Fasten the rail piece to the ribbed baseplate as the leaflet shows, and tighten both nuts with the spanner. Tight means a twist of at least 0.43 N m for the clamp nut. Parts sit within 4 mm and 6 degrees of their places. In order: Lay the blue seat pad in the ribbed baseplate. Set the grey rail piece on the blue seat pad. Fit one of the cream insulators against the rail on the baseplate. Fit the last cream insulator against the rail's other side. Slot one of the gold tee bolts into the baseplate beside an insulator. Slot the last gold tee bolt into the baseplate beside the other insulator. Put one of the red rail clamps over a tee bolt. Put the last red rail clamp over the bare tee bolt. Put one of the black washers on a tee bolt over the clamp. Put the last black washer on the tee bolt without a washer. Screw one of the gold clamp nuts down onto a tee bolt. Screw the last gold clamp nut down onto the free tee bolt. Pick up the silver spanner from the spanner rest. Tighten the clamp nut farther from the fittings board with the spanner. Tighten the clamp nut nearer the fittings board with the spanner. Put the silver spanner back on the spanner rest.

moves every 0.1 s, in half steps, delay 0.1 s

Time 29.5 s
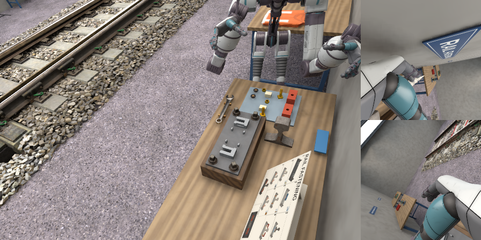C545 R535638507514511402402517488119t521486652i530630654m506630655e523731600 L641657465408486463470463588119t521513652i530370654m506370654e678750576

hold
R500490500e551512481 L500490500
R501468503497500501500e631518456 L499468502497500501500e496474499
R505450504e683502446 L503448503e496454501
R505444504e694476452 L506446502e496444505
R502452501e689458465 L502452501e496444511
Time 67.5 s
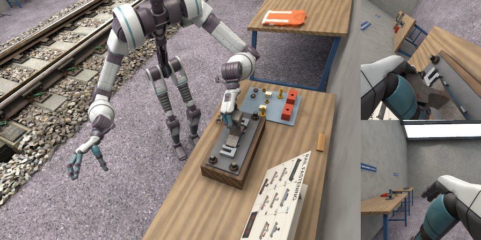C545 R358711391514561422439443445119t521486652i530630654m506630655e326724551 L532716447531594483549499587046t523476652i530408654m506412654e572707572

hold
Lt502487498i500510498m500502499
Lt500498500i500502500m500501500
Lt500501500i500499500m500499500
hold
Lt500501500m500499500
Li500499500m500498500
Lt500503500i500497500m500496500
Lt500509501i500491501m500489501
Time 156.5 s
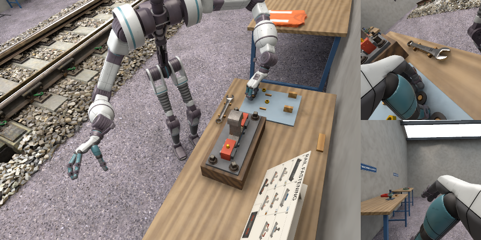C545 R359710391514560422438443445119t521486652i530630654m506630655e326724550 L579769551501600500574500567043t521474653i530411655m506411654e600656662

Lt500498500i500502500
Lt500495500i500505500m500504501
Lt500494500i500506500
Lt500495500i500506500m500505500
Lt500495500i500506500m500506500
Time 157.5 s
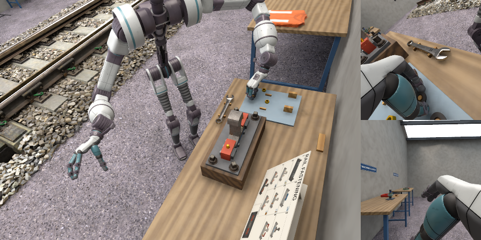C545 R359710391514560422438443445119t521486652i530630654m506630655e326724550 L579769551501600500574499567027t522468654i530421655m506420655e600656662

Lt501487497i500507498m500503499
L500498500t501489497
L500496500i500508498m501504499
L500488500
L500482500
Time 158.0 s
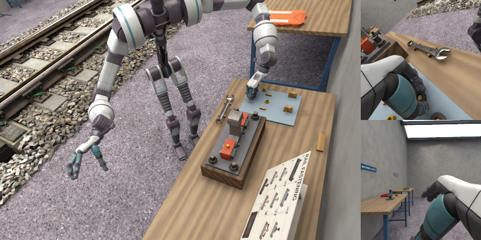C545 R359710391514560422438443445119t521486652i530630654m506630655e326724550 L579768551501600500574500567025t522465653i530421655m506419655e600656662

L500480500
L500480500
L500482500
L500486500
hold
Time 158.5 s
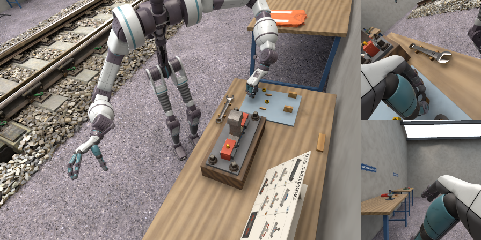C545 R359710391514560422438443445119t521486652i530630654m506630655e326724550 L579763552501600500574499567025t522466653i530421655m506419655e601651662

hold
hold
L491490490500496500500
L479480480496492501500
L462464462492486499500
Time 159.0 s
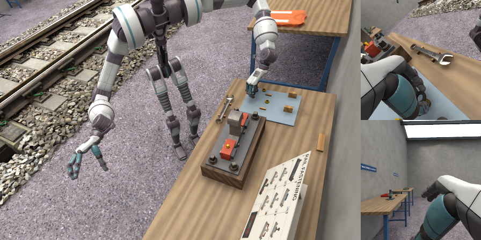C545 R359710391514560422439443445119t521486652i530630654m506630655e326724550 L577761550501600499573500568025t522466653i530421655m506419655e601650662

L446450448489478501500
L431438434485474501500
L426430426482472502500
L421430422482472502500
L420430420482472504500e485572493
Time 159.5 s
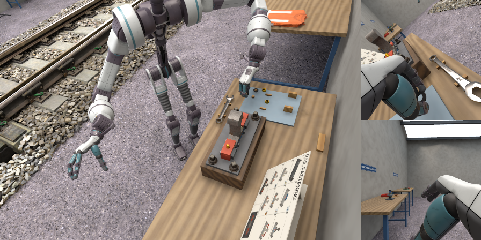C545 R358710391514560422438443445119t521486652i530630654m506630655e326724550 L561746533502599488556509582025t522466653i530421655m506419655e601650661

L420434418482470504500e473608491
L424436419484470505500e463634479
L427438416483470507500
L432444415485472507500
L433446416489474507500
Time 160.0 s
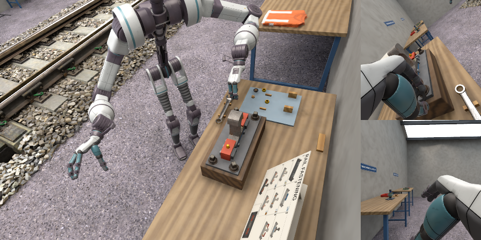C545 R359710391514560422438443445119t521486652i530630654m506630655e326724551 L540729510502596474531524592025t522466653i530421655m506419655e593680655

L434450414494474506500
L437456413496474505500
L435460410498474506500
L435462406502474507500t502489498m500504498
L436466396506474508500
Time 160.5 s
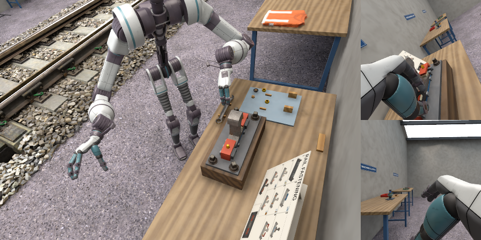C545 R359710391514560422438443445119t521486652i530630654m506630655e326724550 L523716487502595470506530595025t522466653i530421655m506419655e575715625

L437472388510472508500
L441480381515472507500
L446490374517472506500
L459504372517470506500e436476341
L480520373520470505500e450462362
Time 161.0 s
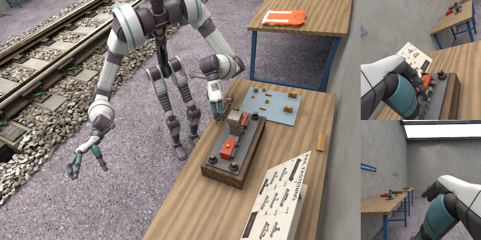C545 R359710391514560422438443445119t521486652i530630654m506630655e326724550 L508710455501598482478517596025t523466653i530421655m506420654e552726578

L510536379520470503500e464456388
L532552386518470502500e494444411
L547556404512474502500e513446437
L552554427508478501500e503466459
L541544455504484499500e494486479
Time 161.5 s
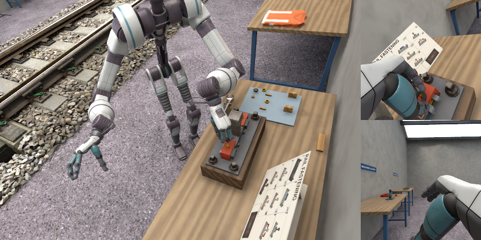C545 R359710390514561422438443445119t521486652i530630654m506630655e326724550 L514721426500600499453501588025t523466653i530421655m506420654e546713549

L525530477502492501500
L511516491500498500500
hold
L502504501
hold
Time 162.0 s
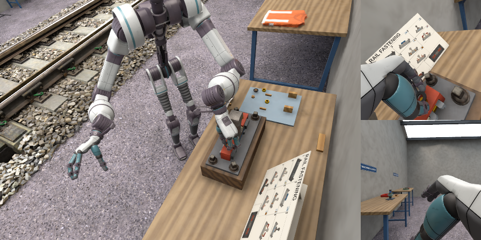C545 R359710391514560422438443445119t521486652i530630654m506630655e326724551 L518727422500600500448500585025t523466653i530421655m506420654e544711546

hold
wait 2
L499502502
L499504502
L499508502
L499508502
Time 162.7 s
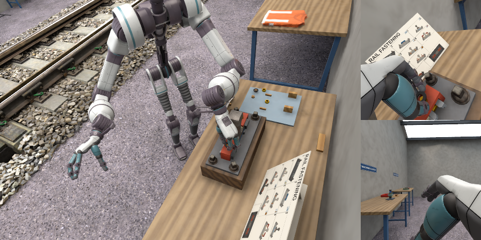C545 R359710391514560422438443445119t521486652i530630654m506630655e326724551 L518727422500600500448500585025t523466653i530421655m506420654e544711546

L499510502
L499508502
L500506500
hold
hold
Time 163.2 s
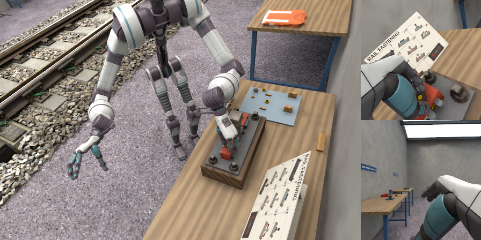C545 R359710391514560422438443445119t521486652i530630654m506630655e326724551 L518729422500600500448500585025t523466653i530421655m506420654e544712547

Lt500491498i499506498m500502499
Lt500497500i500502500m500501500
Lt500501500i500499500m500499500
hold
Lt500501500i500499500m500499500
Li500499500m500499500
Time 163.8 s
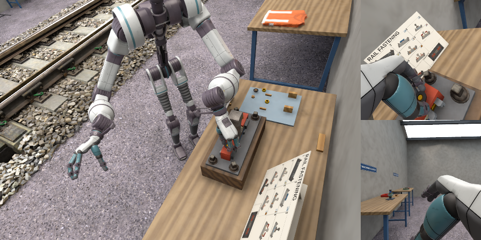C545 R359710391514560422438443445119t521486652i530630654m506630655e326724551 L518729422500600500448500585028t522468654i530420655m506419654e544712547

Lt500503500i500497500m500497500
Lt500506500i500492500m500493500
Li500492500
Lt499503500m500495500
hold
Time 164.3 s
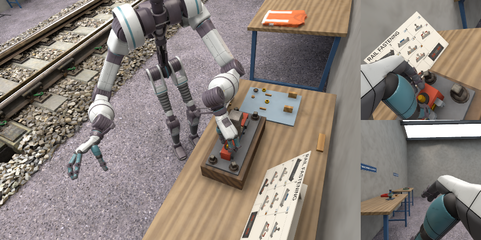C545 R359710391514560422438443445119t521486652i530630654m506630655e326724551 L518729422500600500448500585041t522473654i530412655m506412654e544712547

hold
hold
L500494500
L499488502
L491478508
L479470518498504499500
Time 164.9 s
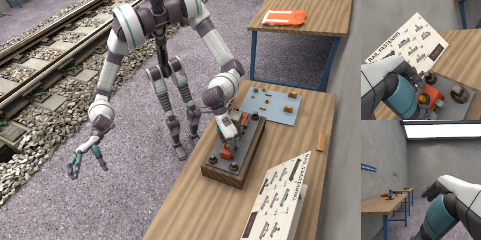C545 R359710391514560422438443445119t521486652i530630654m506630655e326724551 L518728423500600500448500585043t521474654i530411655m506411654e544711547

L458466536496510499500t500503500i499497500m500497500
L442468558494514500500
L432474582490518499500e515528549
L437476599486520497500e524532565
L464484612484520497500e540534588
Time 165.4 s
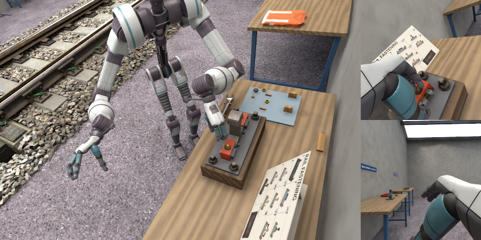C545 R358710391514560422438443445119t521486652i530630654m506630655e326724551 L504719437501600493459507591048t521476654i529408655m506408654e546715553

L498492618484522497500e557528610
L537498616484522497500e577514634
L563504612486522497500e589496653
L579514609489522496500e596478666
L583518602489520496500e594460669
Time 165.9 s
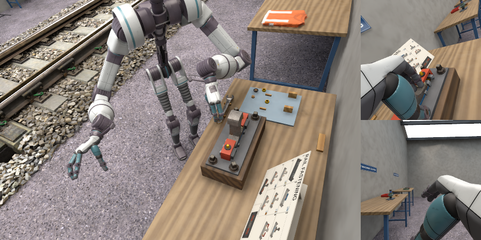C545 R359710391514560422439443445119t521486652i530630654m506630655e326724551 L510718467503597477478523595048t521476654i529408655m506408654e563721585

L583524598491520495500
L582526595493520496500
L580528595498520495500
L578532594499518496500
L576536593502518494500e562368629
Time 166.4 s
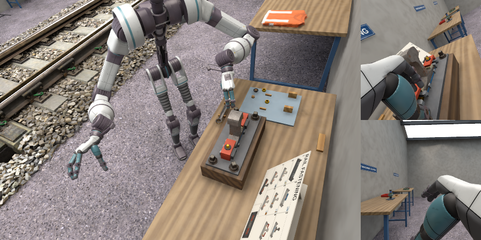C545 R359710391514560422439443445119t521486652i530630654m506630655e326724551 L532724493503595470497530595048t521476654i529408655m506408654e585704629

L574538593506520496500
L575538591508520496500
L575544591511518498500
L573546595514520496500
L577548596516520497500
